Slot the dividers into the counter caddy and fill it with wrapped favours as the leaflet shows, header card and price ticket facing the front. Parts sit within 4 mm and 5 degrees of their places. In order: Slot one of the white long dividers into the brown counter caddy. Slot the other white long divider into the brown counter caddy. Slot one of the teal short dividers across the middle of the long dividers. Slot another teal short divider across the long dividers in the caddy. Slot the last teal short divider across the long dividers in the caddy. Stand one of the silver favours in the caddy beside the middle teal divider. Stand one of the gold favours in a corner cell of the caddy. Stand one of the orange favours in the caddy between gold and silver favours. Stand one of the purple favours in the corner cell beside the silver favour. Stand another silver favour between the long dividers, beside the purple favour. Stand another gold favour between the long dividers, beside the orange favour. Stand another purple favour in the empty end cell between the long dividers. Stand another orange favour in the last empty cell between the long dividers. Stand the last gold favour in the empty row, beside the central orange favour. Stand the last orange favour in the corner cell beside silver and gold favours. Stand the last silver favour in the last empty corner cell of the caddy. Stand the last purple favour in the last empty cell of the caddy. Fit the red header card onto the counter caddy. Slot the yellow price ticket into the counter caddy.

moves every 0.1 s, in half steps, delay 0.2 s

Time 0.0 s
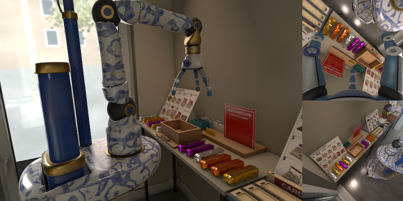C510 R542525435500600500446500584142t500418647i571541647m429541647e465453411

hold
B500503499
B502510496
B504519492
B505529488
B507537485
B509545482
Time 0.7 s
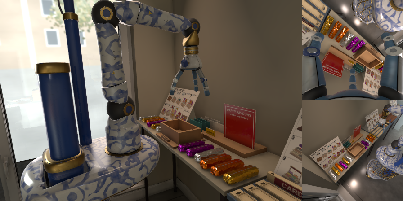C510 R540525440500600500448500585142t500418647i571541647m429541647e462453418

B510550479
B510555477
B511557477
B511557477
B511555477
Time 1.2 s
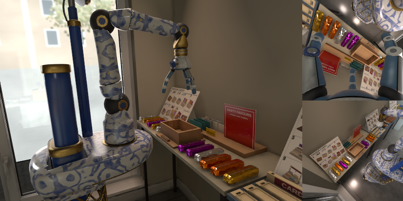C510 R532525459500600500454500589142t500418647i571541647m429541647e453453443

B510553478
B510548480
B508540484
B506533487
B504523490
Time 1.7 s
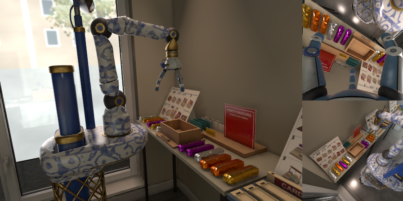C510 R526525478500600500461500592142t500418647i571541647m429541647e446453468

B502514494
hold
hold
hold
hold
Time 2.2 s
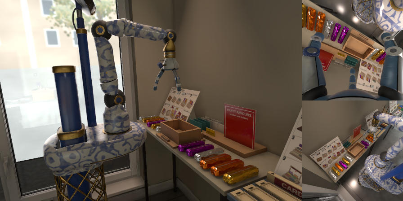C510 R525525483500600500463500593142t500418647i571541647m429541647e444453474

hold
hold
R519512511502510499500t500505500i496498500m504498500
R536528525502522499500t500510500i491495500m509495500
R552540535504530498500t500512500i490494500m510494500
R560544538505536497500t500510500i491495500m509495500
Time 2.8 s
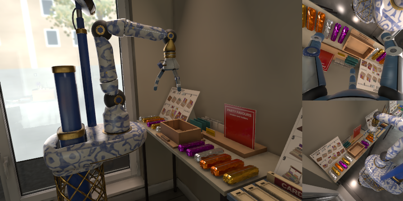C510 R527527484501600501467499594142t500421647i568540647m432540647e448453477

R564546540505538497500t500507500i491495500m509495500
R565548542505538497500t500505500i491495500m509495500
R566550544505540496500t500505500i491495500m509495500
R565548542505540496500t500506500i491495500m509495500
R565548542505538496500t500507500i491494500m509494500
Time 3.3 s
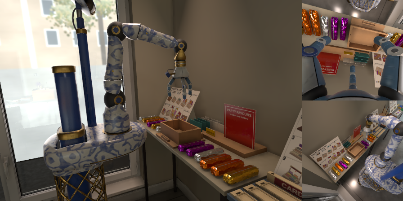C510 R543539495502600504499496600110t500435647i553531647m447531647e465454488

R565548542505538496500t500508500i491494500m509494500
R566548544506538495500t500508500i490494500m510494500
R566546544506538495500t500508500i490494500m510494500
R565546542505540496500t500508500i490494500m510494500
R565548542505540497500t500508500i489494500m511494500
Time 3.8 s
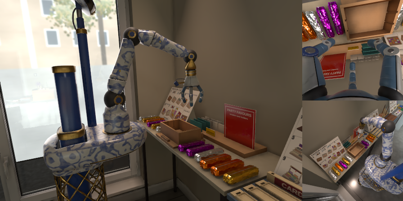C510 R560552506506600506534492594082t500446647i540523647m460523647e482461499

R565548542507538497500t500510500i489494500m511494500
R565548542506538495500t500512499i488494499m512494499
R565548542505538496500t500512499i488494499m512494499e549548543
R566548544505540496500t500513500i489494500m511494500e550554545
R568548545505540496500t500512500i496497500m504497500e548558539
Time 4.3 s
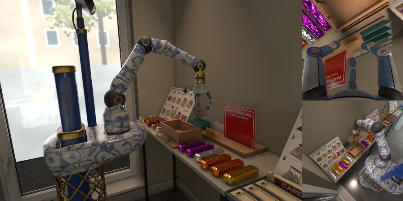C510 R577565517510599508564488576048t500461647i524514647m475514647e497472509

R567548543506538495500t500511500i496497500m504497500e546560536
R565548542506538495500t500509500i499499500m501499500e544564532
R562546541505538496500t500505498i490494496m510494496
R550546534505530496500t500501500i499499500m501499500
R534542524505520496500t500501499i498499499m502499499
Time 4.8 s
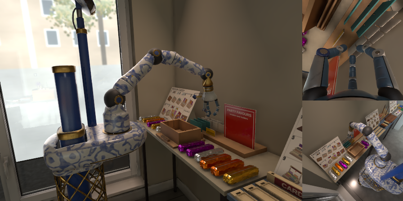C510 R594578528514599507586484549024t500478647i516509647m483509647e510489518

R517524512503510496500t500510497i490495495m510495495
R506508504t500500501i502502501m498502501
Rt500499501i501500501m499500501
Rt500498502i507504503m493504503
hold
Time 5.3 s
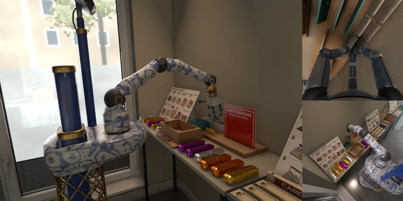C510 R600585532517598507591482537011t500483645i510506644m490506644e514495520

hold
R504516505
R507534510
R506542508
R502536504
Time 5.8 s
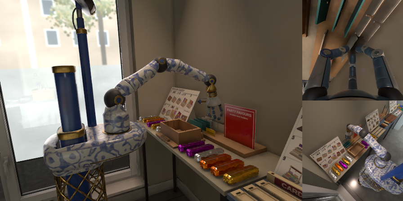C510 R601587533517598507591482537019t500482646i515509646m485509646e515497521

R500522500
hold
hold
hold
Rt500504500i496498500m504498500
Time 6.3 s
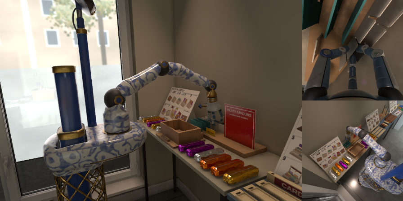C510 R601593534517598507591482537020t500482646i515509646m485509646e516500521

hold
Rt500504500i496498500m504498500
Rt500504500i496497500m504497500
Rt500504500i496497500m504497500
Rt500504500i496497500m504497500
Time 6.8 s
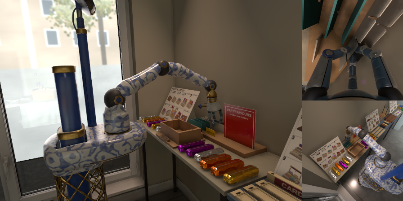C510 R601593534517598507591482537010t500487646i511507646m489507646e516500521

Rt500499500i496497500m504497500
Rt500499500i495497500m505497500
Rt500501499i496498499m504498499
Rt500512495i488493492m512493492
Rt500521489i477487481m523487481
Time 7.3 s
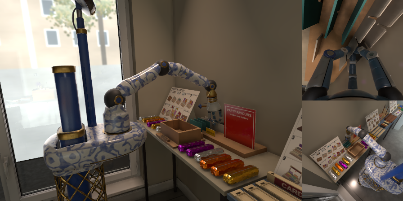C510 R601593534517598507591482537004t500487647i507504648m493504648e516500521

Rt500527483i470483472m530483472
R500490500500502500500i471483473m529483473
R498472501
R497452499
R497436499
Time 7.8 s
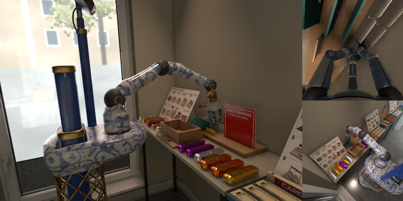C510 R601591534517598507591482537000t500491646i505504646m495504646e515499521

R494422496
R489406496
R464414491499500503500
R431444480e442432499
R404474471498500505500
